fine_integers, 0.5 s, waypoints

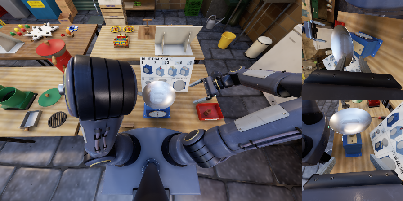R 367 -261 262, 0 72 -69, 100 1 0, 110. L 334 78 286, 17 -70 -69, -17 67 -72, 40. Base. Head 0 62. Camera 36 -1 788, 47 0 -88, 0 -100 0
36665,-26067,26231,-17411,-17556,-7423,10966,33434,7849,28550,-3353,27904,-11945,3955,0,0,0,-4,10796

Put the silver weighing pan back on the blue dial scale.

36685,-26069,26208,-17422,-17562,-7417,10966,32359,12551,33155,-3341,28007,-11946,9062,12,12,0,11,10782
